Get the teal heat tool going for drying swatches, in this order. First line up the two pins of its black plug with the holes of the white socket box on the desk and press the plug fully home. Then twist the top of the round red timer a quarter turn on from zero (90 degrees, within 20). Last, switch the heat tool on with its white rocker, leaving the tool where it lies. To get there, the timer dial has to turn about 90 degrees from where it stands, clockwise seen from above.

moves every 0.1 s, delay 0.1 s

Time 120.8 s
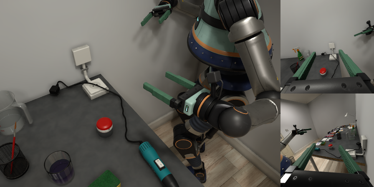C542 R507609485455507411417533545080e594632564 L505600375431508572572510568080e596622376

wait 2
L499501500499500501500
L497503501498500502500
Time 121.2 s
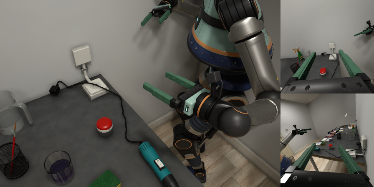C542 R507609485455507411417533545080e594632564 L505600375431508572572511568080e596622376

L494505502497500503500
L492506502496501504500
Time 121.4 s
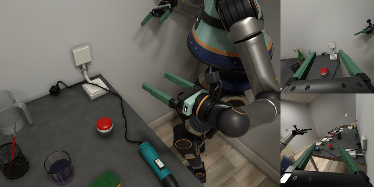C542 R507609485455507411417533545080e594632564 L504601375431508572572513568080e596622376

L491508502495501506500
L489510504494501507500
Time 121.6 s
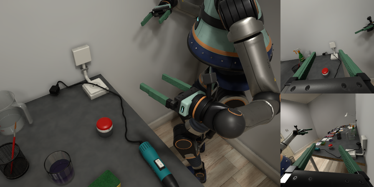C542 R507609485455507411417533545080e594632564 L502602376431508572572518567080e594623376

L486512506493501508500e492504501
L483513507491502510500e490504500
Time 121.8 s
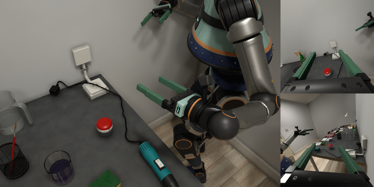C542 R507609485455507411417533545080e594632564 L500604377432507573572525565080e592625377

L482514508489502511500e487506501
L480515510488502512500e485507503
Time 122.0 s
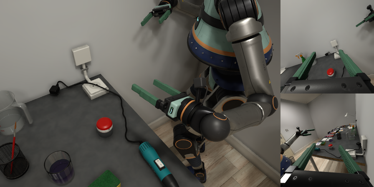C542 R507609485455507411417533545080e594632564 L496607379432507573570536561080e590625377

L479517512487503513500e484507503
L477518515486504514500e483507503
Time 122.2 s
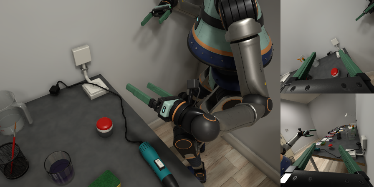C542 R507609485455507411417533545080e594632564 L491611381433508574568547556080e587627377

L476518517485504515500e481507503
L475518519483505516500e480507504
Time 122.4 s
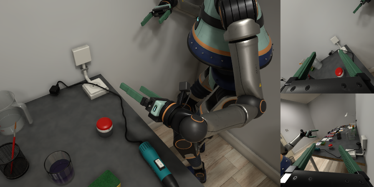C542 R507609485455507411417533545080e594632564 L486615385435508575563561548080e583629378

L474519522482505518500e479506504
L472520525480506520500
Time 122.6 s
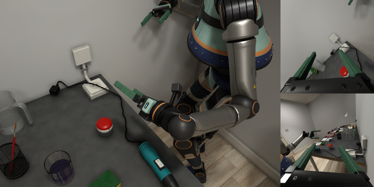C542 R507609485455507411417533545080e594633564 L479620390437511577554577533080e576631379

L473519527479507520500
L472518530478509521500
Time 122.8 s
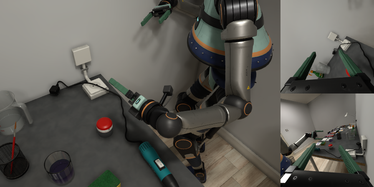C542 R507609485455507411417533545080e594632564 L474623395439513578546586522080e574632380

L472519532477510523500
L473518533476511524500
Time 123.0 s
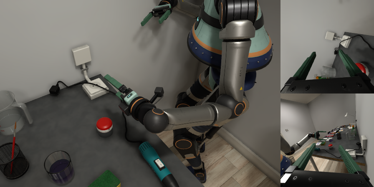C542 R507609485455507411417533545080e594632564 L467628403444517581528596499080e565633382

L474517535474512526500
L475516536474513527500
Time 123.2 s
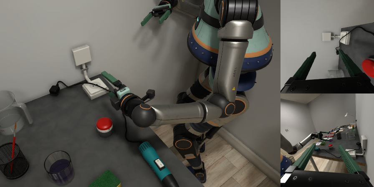C542 R507609485455507411417533545080e594632564 L462631409447521582513598484080e562633383

L476516537473514528500
L477515536473516530500
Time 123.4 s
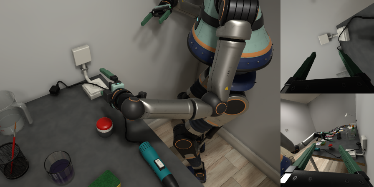C542 R507609485455507411417533545080e594632564 L457635417451526583491593465080e556633384

L478515535472518531500
L479514533472518530500
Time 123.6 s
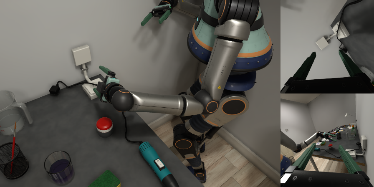C542 R507609485455507411417533545080e594632564 L452638425455533583465579450080e549632386

L480512531472519531500
L482511529472521532500
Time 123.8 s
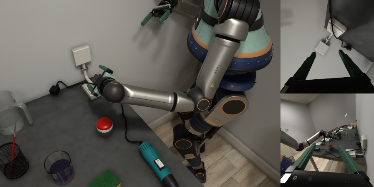C542 R507609485455507411417533545080e594632564 L447641432458541581442557442080e543631387

L482511527471522533500
L482510524471523532500
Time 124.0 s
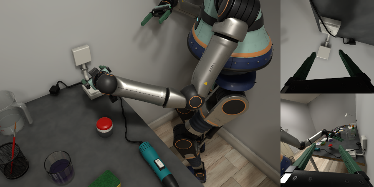C542 R507609485455507411417533545080e594632564 L443644438461548579421527444080e538629388

L482509521471524531500
L482508517471524530500
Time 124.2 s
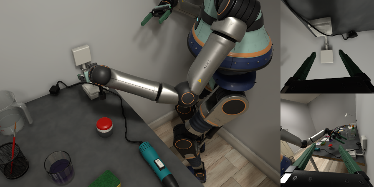C542 R507609485455507411417533545080e594633564 L439646443463556574410496457080e532627390

L482507513471525530500
L482505510471525529500
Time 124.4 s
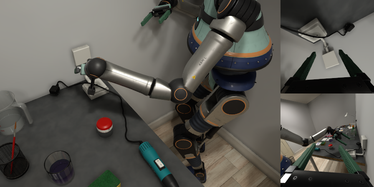C542 R507609485455507411417533545080e594633564 L435647447463563568408468479080e527624391

L483503507472525527500
L482502505472525526500
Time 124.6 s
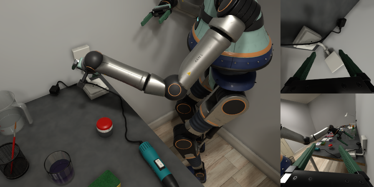C542 R507609485455507411417533545080e594633564 L431648449461569561415447506080e522621392

L482501502473524524500
L482499500473524522500
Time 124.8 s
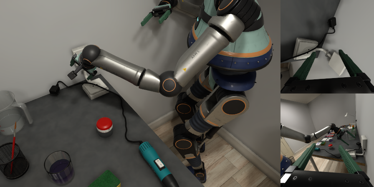C542 R507609485455507411417533545080e594632564 L427649450459574553429437532080e518618392

L482497497473523521500
L482496496474522519500
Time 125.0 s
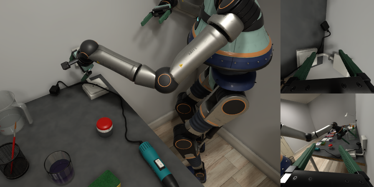C542 R507609485455507411417533545080e594633564 L423648449456577545448436557080e515614393

L483495495476521517500
L484494495478519515500
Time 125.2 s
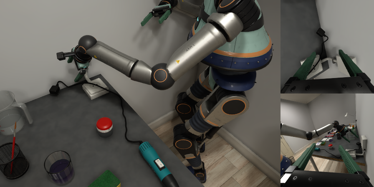C542 R507609485455507411417533545080e594633564 L419647448452579538468444576080e512611394

L485493494479517514500
L486493493480515512500
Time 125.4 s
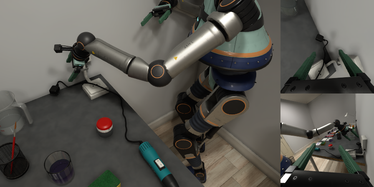C542 R507609485455507411417533545080e594633564 L415646447448579532485455588080e509608394

L487493493481514511500
L489493494484512509500
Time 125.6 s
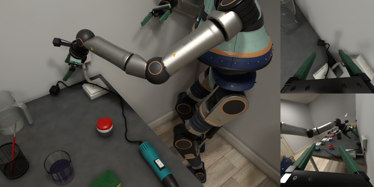C542 R507609485455507411417533545080e594633564 L412644445444579525501471596080e507605395

L490494494486511507500
L491495495488509506500
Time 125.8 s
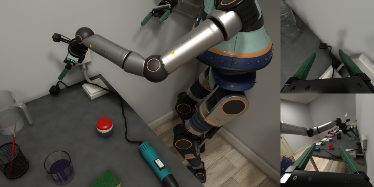C542 R507609485455507411417533545080e594632564 L410643444442579522509480598080e506604395

L493495496490507505500
L495496497493505504500
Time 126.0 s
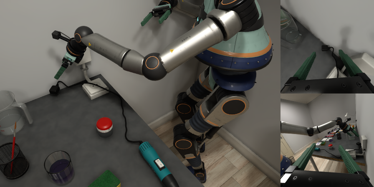C542 R507609485455507411417533545080e594632564 L408642443440578519516489598080e505602395

L497498498496503502500
L499499499498501501500
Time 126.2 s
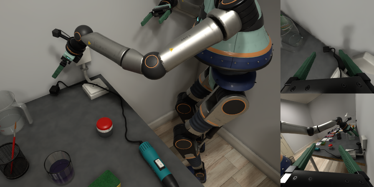C542 R507609485455507411417533545080e594632564 L407641443439577517519494598080e505601395

hold
hold
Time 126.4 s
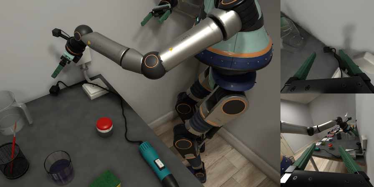C542 R507609485455507411417533545080e594632564 L407640443438577516520495598080e505601395

hold
R500502500 L500502500e501504502
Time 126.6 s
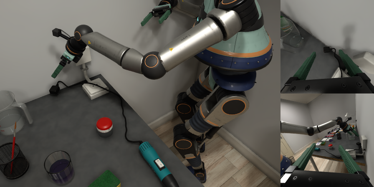C542 R507609485455507411417533545080e594632564 L407640442438577516520495598080e505601395

R500508500e500508500 L500508500e501510502
R500516500e500516500 L500517500e500517501
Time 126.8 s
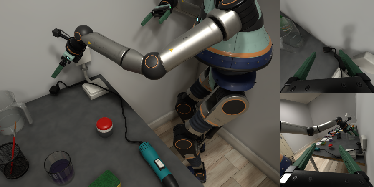C542 R507610485455507411417533545080e594633564 L407641442438577516520495598080e505602396

R500523500e501521500 L500524500e500522501
R500526500e502522499 L500526500e501523501
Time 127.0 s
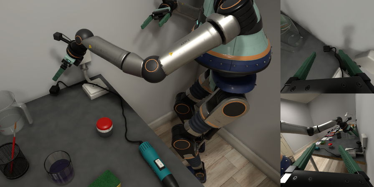C542 R507614485455507411417533545080e594636564 L407646442438577516520495598080e505605396

R500525500e502521499 L500524500e500522501
R500520500e500520500 L500520500e500520501
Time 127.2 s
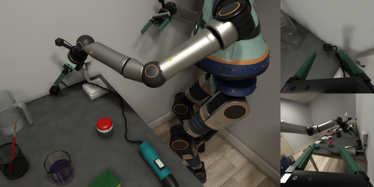C542 R507620485455507411417533545080e595641563 L407652442438577516520495598080e505611396

R500517500e499520500 L500518501e499519500
R500513500e496520501 L500513501e498517500
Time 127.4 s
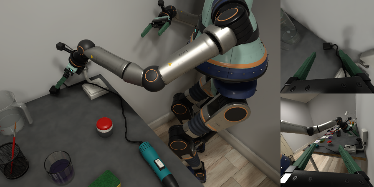C542 R507624485455507411417533545080e595645563 L407656442438577516520495598080e505615396

hold
hold
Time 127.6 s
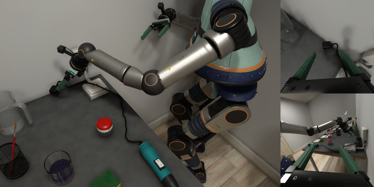C542 R507627485455507411417533545080e594649563 L407658443438577516520495598080e505619396

hold
hold
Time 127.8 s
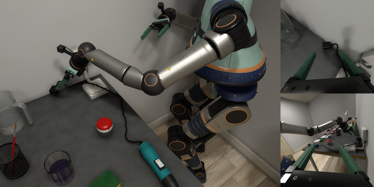C542 R507626485455507411417533545080e594650564 L407658443438577516520495598080e505619396

hold
L497504500500500500473
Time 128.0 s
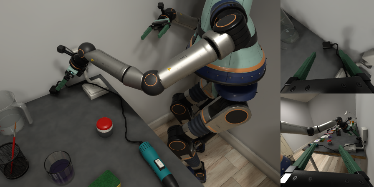C542 R507626485455507411417533545080e594650564 L407658442438577516520495598080e505619396

L494507501499500500500
L488512502499499501500
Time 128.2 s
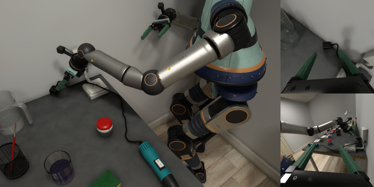C542 R507626485455507411417533545080e594650564 L406659442438577516520495598071e505619396

L483515503499498501500
L482517503499499501500
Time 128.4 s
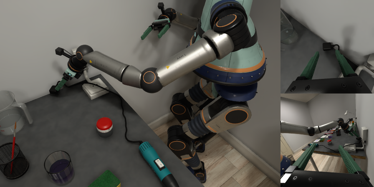C542 R507626485455507411417533545080e594650564 L403662443438577515519496598053e504619399

L484516503499499501500
L487514502
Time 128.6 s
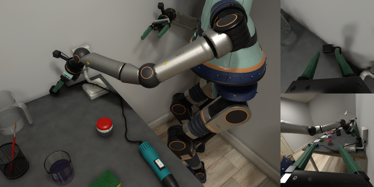C542 R507626485455507411417533545080e594650564 L400666444438577514518497598053e502618404

L490510502
L494508501
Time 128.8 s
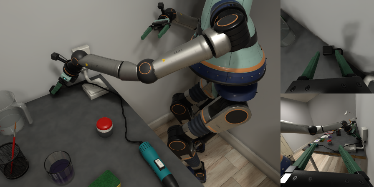C542 R507626485455507411417533545080e594650564 L397669444437577513518497598053e501617409

L496504501
hold
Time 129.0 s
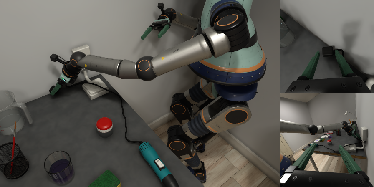C542 R507626485455507411417533545080e594650564 L396670445437577514518497598053e500616412

hold
hold
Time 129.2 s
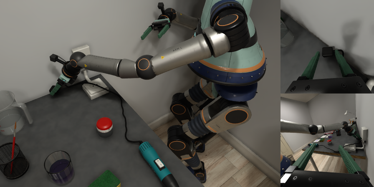C542 R507626485455507411417533545080e594650564 L396670445437577514518497598053e500615413

L500501499499500500460
L500501499499500500460
L500500500500500500460
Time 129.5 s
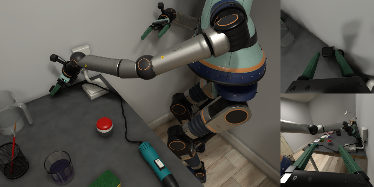C542 R507626485455507411417533545080e594650564 L396670445437577513518498598046e500615413

L500500500500500500460
L500500500500500500490
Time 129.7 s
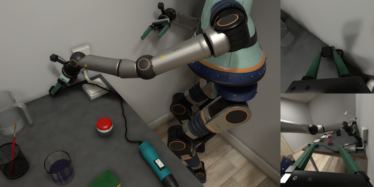C542 R507626485455507411417533545080e594650564 L396670444437577513518498598040e500615413

L500500500500500500490
L500500500500500500490
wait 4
L502497498
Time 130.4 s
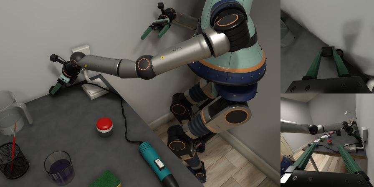C542 R507626485455507411417533545080e594650564 L396670444437577513518498598039e500615413

L505493494
L510488484500499500500
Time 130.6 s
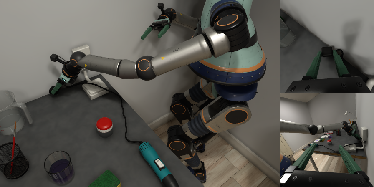C542 R507626485455507411417533545080e594650564 L396669444437577513518498598039e500616412

L515487475500497500500
L517490465500495500500
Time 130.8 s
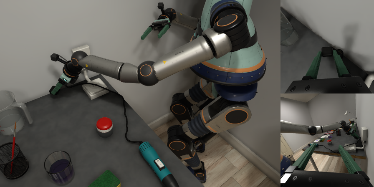C542 R507626485455507411417533545080e594650564 L399666440437577512516498599039e502617406

L517495457500493500500
L518498450500491500500
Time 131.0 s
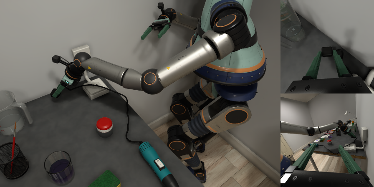C542 R507626485455507411417533545080e594650564 L402665431436576509512499599039e504619398

L518499448500490500500
L517499450500490499500
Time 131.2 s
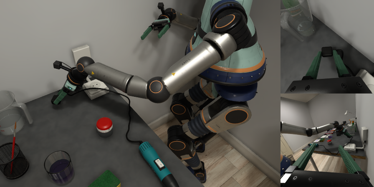C542 R507626485455507411417533545080e594650564 L407664420436576504505498600039e509621389

L517499450499490499500
L518500449499491500500
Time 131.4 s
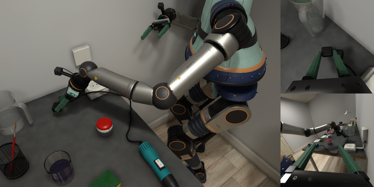C542 R507626485455507411417533545080e594650564 L410664409436577499497499600039e513621381

L518499450499491500500
L517499455500490499500
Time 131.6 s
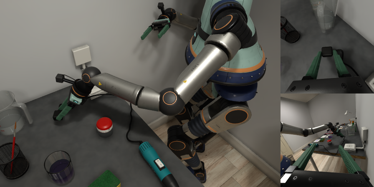C542 R507626485455507411417533545080e594650564 L414664398436576494490499599039e517620374

L516499463500490499500
L514498485499491500500
